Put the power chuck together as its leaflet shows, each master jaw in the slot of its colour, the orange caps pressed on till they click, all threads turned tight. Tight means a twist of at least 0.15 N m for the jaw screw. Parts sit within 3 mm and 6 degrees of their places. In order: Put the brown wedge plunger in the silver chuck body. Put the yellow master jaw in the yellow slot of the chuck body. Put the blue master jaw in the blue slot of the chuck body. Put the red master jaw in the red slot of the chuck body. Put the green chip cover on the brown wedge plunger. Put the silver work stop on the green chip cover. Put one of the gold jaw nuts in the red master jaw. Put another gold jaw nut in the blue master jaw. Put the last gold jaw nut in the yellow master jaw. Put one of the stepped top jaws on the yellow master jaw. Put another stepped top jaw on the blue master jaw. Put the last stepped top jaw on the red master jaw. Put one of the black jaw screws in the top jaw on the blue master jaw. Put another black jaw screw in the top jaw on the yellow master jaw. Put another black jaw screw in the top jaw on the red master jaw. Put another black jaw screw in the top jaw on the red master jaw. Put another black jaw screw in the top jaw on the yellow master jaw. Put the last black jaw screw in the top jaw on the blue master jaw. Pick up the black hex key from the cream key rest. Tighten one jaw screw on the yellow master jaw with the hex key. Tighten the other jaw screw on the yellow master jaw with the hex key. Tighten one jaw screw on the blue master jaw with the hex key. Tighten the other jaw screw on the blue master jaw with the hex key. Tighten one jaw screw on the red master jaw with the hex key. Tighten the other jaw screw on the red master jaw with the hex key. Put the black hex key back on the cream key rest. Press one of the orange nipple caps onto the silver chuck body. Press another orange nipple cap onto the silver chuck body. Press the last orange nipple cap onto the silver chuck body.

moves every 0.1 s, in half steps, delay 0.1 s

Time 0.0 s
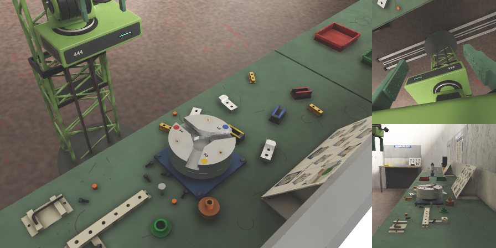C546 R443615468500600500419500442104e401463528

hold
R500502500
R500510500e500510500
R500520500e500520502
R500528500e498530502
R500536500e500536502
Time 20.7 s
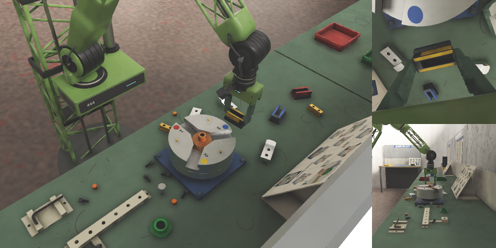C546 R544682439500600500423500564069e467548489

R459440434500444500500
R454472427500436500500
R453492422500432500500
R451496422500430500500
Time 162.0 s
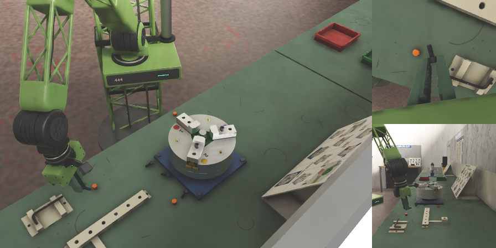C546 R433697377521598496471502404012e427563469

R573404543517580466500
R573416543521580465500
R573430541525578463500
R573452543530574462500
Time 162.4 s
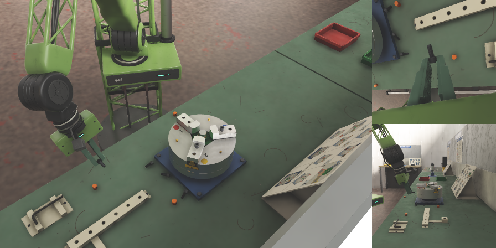C546 R448678386539592490426524437012e430551485

R573470543532572460500
R573484541536572459500
R573492543540570457500
R573496543544566458500
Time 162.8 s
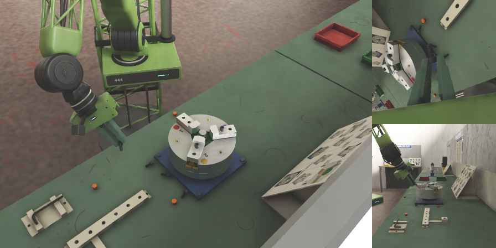C546 R464670395556581484417555492012e432546494

R573496543547562456500
R571496542549560454500
R571496542551556455500
R573496543555552453500
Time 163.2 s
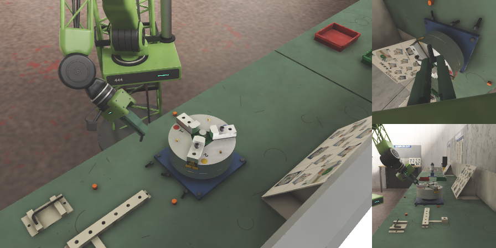C546 R479669404571567479447570548012e435544497

R573498543557550452500
R571496542559546452500
R571496542561542452500
R569496540561536452500
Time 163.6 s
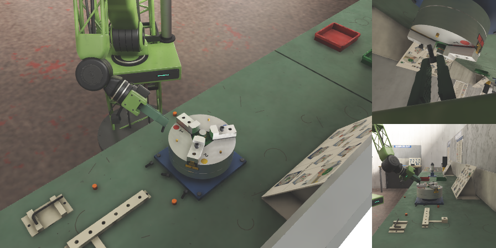C546 R494668413583550475495551586012e439544498

R565496538559530454500
R548498529546522464500
R532500519530514476500
R517498510516506486500
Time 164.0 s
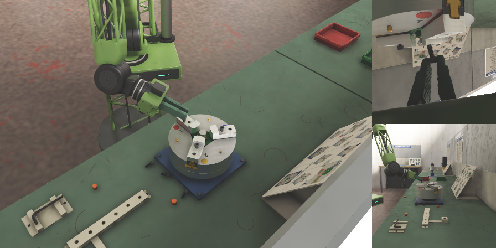C546 R508668421590534472526509596012e445546495

R507500505507502495500
hold
hold
hold
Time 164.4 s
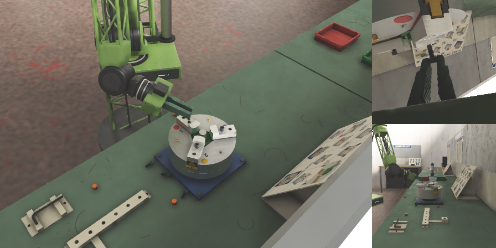C546 R510668422591530472530500596012e446546494

R502502500
R502506500
R502510498
R500512498
R500512500
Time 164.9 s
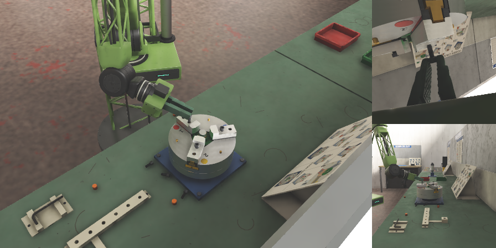C546 R510669422591530472530500596012e446547493

R500510500
R500510500
R500510500
R500510500
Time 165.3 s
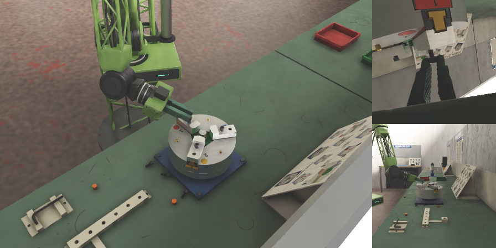C546 R510672422591530472530500596012e446548490

R500510500
R500510500
R500508500
hold
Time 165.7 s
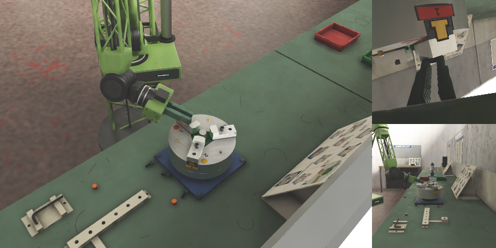C546 R510674422591530472530500596012e447549488

hold
hold
R500500500500500500510
R500500500500500500504
hold
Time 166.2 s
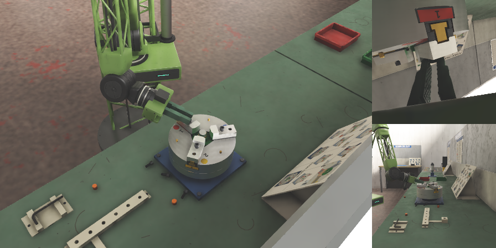C546 R510674422591531472530500596013e447550488

hold
hold
hold
R500482500
R499466496500498502504
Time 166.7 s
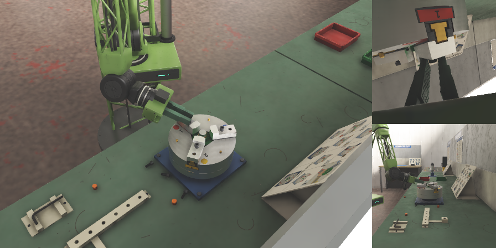C546 R510674422591531472530500596016e447550488

R488470488496486516500
R477488475492474529507
R471500465491466535500
R471504465491462537500
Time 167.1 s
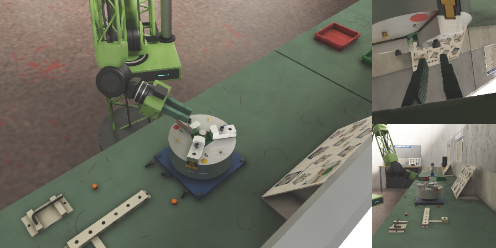C546 R508669419590539480520505598024e445546494

R469506463493458535505
R467504463493454533500
R465508461496450530504
R465508461498444526500
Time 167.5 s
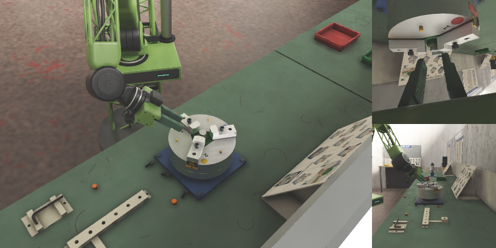C546 R501670411579561503486513598029e444548490

R462510458501438522505
R462514456505434519500
R464528458508438513503
R471566465511448508500
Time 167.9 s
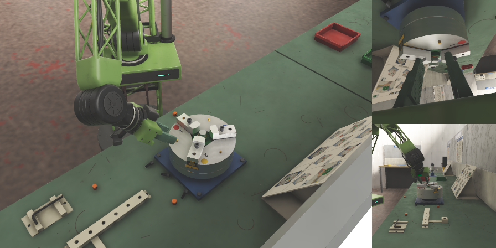C546 R493671402559573534444507582037e446559474

R477598477510462501500
R490616488506478499500
R498606500
R502580502
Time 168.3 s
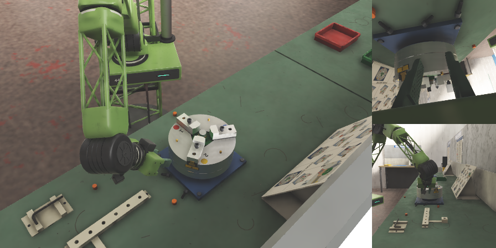C546 R488690397544572554422500563040e449576455

R500552500
R500522500
hold
R500502500
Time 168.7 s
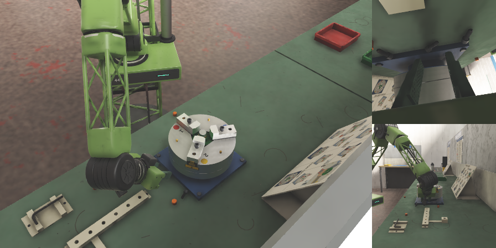C546 R488702397544572554422500563040e450581450

hold
R500500500
hold
hold
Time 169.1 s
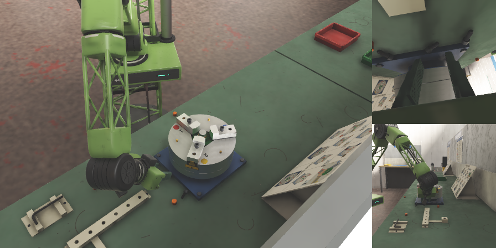C546 R488702397544572554422500563040e450581450

hold
R505514507
R510528512500502502500
R510528512
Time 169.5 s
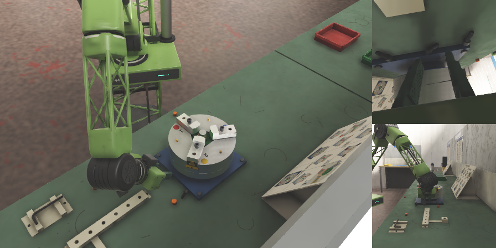C546 R489704398544572554422500563040e451582450

R508520511
R505516509
R503514505500500500491
R502510502
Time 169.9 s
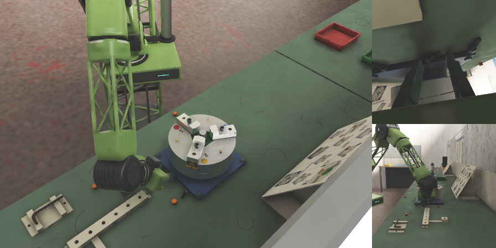C546 R490709400544572554423500564040e452583449

hold
hold
R500500500500500500492
hold
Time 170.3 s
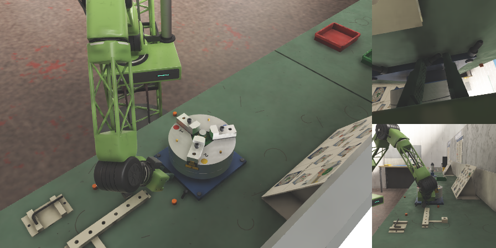C546 R490709400544572554423500564029e452583448

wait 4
R500498498
R495486493
R490472488
R486464486
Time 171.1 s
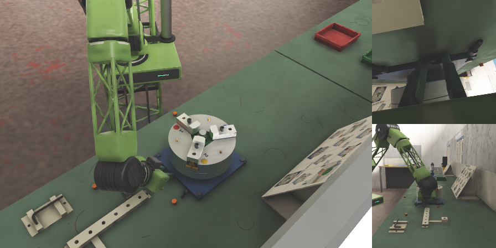C546 R490708399544572554423500564028e452583449

R490468486
R495480491
R498494498
hold
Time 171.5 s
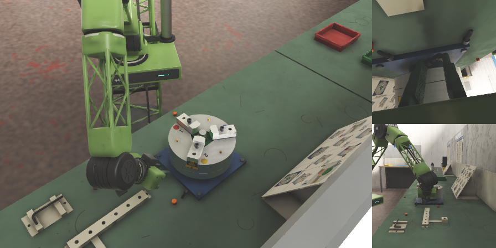C546 R488702397544572554423500564028e450581450

hold
hold
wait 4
R482504499
R462508501
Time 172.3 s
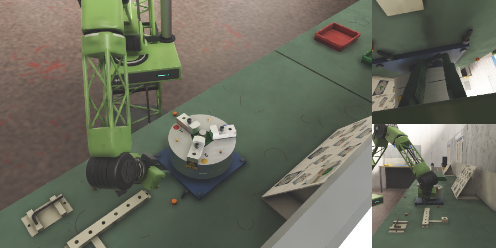C546 R488702397544572554423500564028e450581450

R441510502
R433512503
R445520502
R467526501
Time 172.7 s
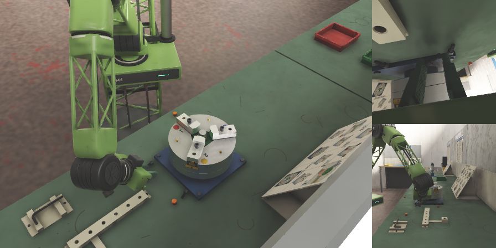C546 R477704397544572554423500564028e444581449

R488526500
R496518499
R500510500
hold
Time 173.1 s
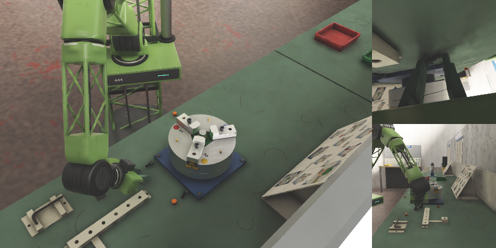C546 R473709397544572554423500564028e441584447

R500500500
hold
R500500500500500500510
R500500500500500500506
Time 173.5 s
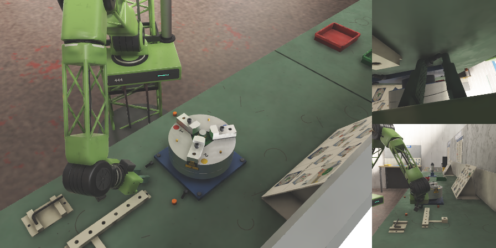C546 R473709397544572554423500564028e441584447

hold
hold
hold
hold
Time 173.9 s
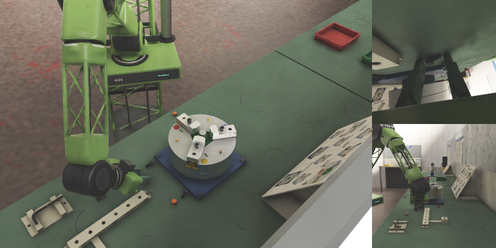C546 R473709397544572554423500564034e441584447

hold
hold
R500480500500502502500
R500460500499506506500
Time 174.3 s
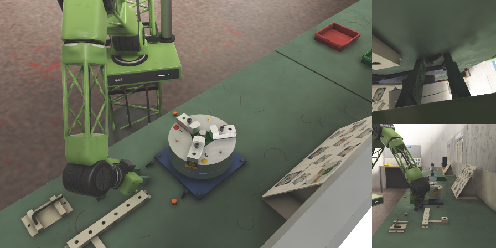C546 R473709397544572554423500564034e441584447

R502462498497520524500
R503480494496538544500
R505490493493550551500
R503494492488554553500
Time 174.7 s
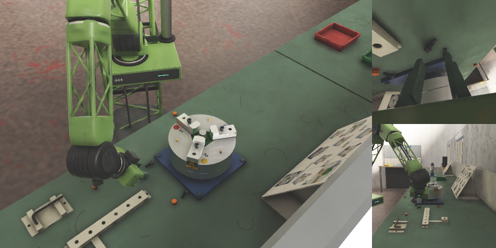C546 R473703396536582544439486578034e443576454

R503500492485554548500
R505502493484554542500
R503504492482554538500
R503508494481550534500
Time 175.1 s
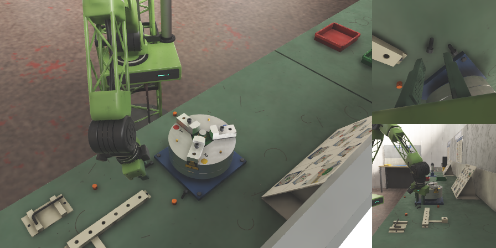C546 R474703395520595523481481596034e449567465

R503510496480548529500
R503512494480546525500
R503512494483538520500
R503510496486528514500
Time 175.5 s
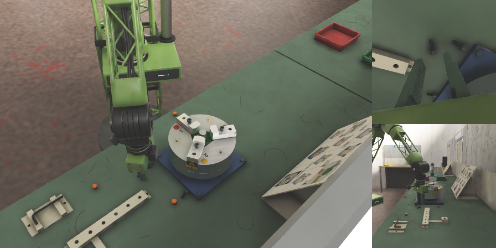C546 R474705394505600505518494598034e455562472

hold
hold
hold
hold
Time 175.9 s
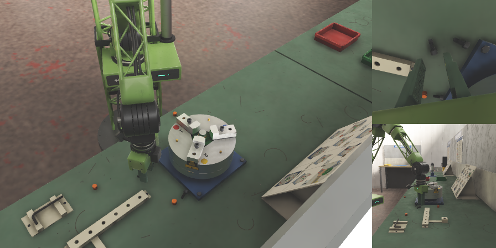C546 R474706393501600500527500596034e458561473

R498514502500498502490
R497526504500494502487
R500528502
R500520502500496500500
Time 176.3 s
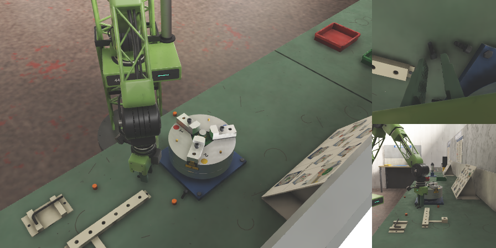C546 R474710394500600500524500597021e458562472

R500516502
R500514500
R500508500
hold
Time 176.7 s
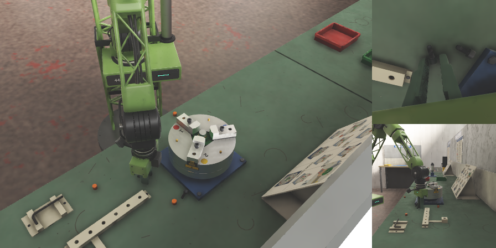C546 R474713394500600500523500597021e458564470

R500500500500500500490
R500500500500500500479
hold
hold
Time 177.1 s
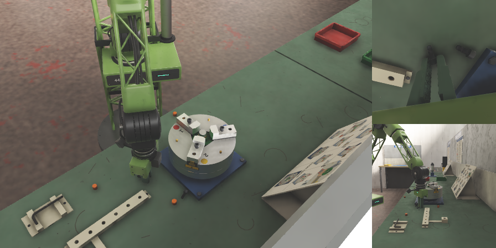C546 R474713394500600500523500597012e459564470

R500498500
R500486500
R500472500
R500464500
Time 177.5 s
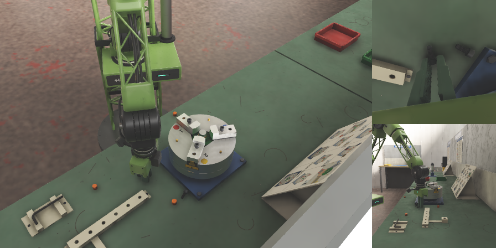C546 R474711394500600500523500597012e458563471

R500468500
R500480500
hold
hold
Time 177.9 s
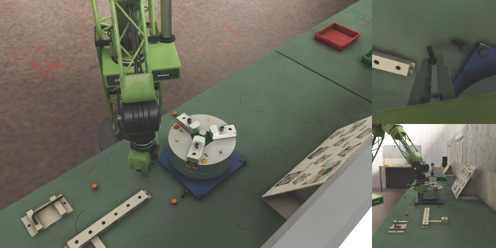C546 R474705394500600500523500597012e458560474

hold
R505480505497500493500
R512458512496502485500
R519426523494502475500
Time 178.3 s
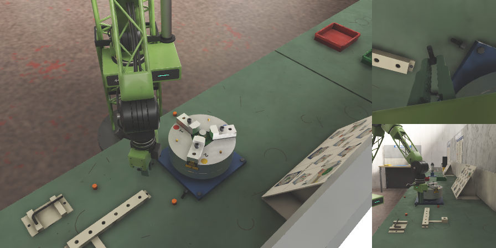C546 R475703395503600499523501597012e457559475

R527408526491502466500
R531394535488502460500
R537398536486502456500
R537424536488502456500
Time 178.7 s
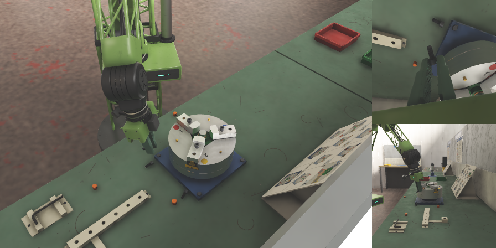C546 R481683401527596491525502597012e451548491

R534450533488502456500
R534466533490502458500
R531468535490502458500
R534478533488500458500
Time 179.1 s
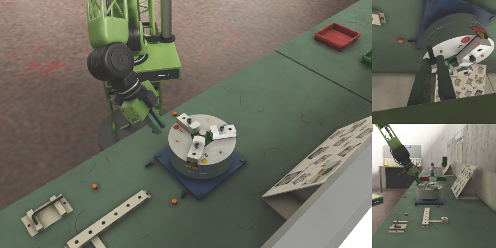C546 R488672409554582483527502596012e445542503

R534488531488500458500
R534494533490502458500
R535494535490502456500
R543492540487500450500
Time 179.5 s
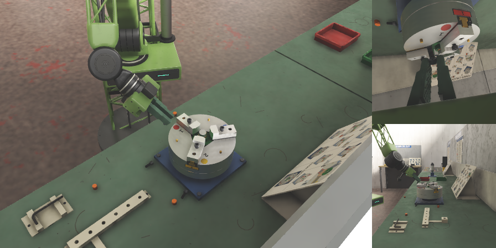C546 R496669416576561476529501596012e442541504

R548490547484500441500
R540492542486502445500
R530494531488500458500
R519496521492498473500
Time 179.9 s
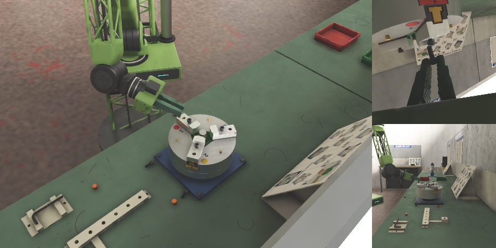C546 R504667425592526470531500595012e442546495

R509500509
R503500505499500496500
R502500502500500498500
hold
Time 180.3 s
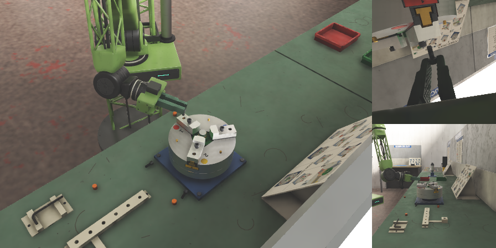C546 R506667426594517470530500595012e443549489

hold
hold
R500502498500500498500
R500506498497500493500
R502508498495500489500
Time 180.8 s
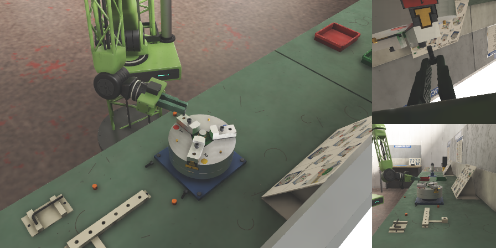C546 R506667426594516470530500595012e443549488

R502508498497500490500
R502508498499500494500
R500510500
R500512500
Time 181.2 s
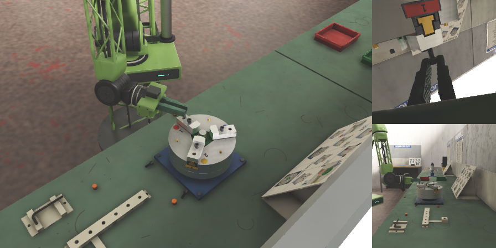C546 R507669426595510470530500595012e444553482

R500500500
hold
hold
hold
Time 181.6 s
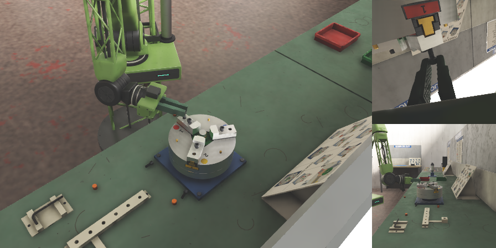C546 R507669426595510470530500595012e444553482

hold
hold
R500496500
R500490500
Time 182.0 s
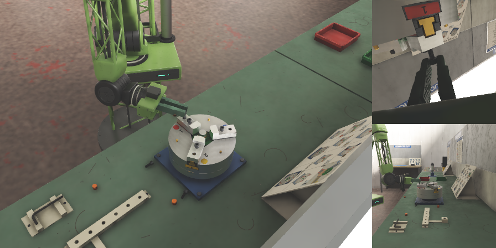C546 R507669426595510470530500595012e444553482

hold
hold
hold
R500502500
R500506500498500498500
